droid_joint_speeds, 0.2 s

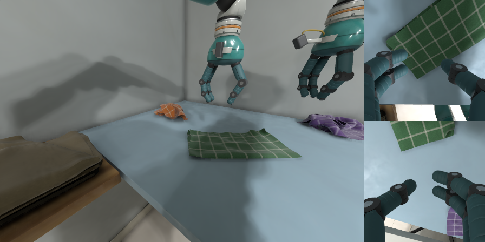R joints 118 69 -96 84 107 -81 38, 569 -272 124, 0 -1 -100, 100 -1 0, 21, tips 0 -19 146, 12 18 146, -12 18 147. L joints 119 28 -87 66 -76 83 -57, 558 -32 104, 0 -1 -100, -48 -88 1, 44, tips 0 31 146, 12 -30 147, -12 -30 147. Torso joints 423. Base. Head 10 22. Camera 193 16 173, 91 16 -38, 17 -98 0

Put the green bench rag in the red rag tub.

[0.07, 0.28, -0.01, 0.29, 0.01, -0.05, 0.02, 0.84, 0.000, 0.000, 0.000, 0.000, 0.000, 0.000, 0.000, 0.000, 0.000, 0.04, -0.12, -0.03, -0.02, 0.03, -0.03, 0.77, 0.65, 0.000, 0.000, 0.000, 0.000, 0.000, 0.000, 0.000, 0.000, 0.000, 0.003, 0.000, 0.000, 0.00, 0.00, 0.00]
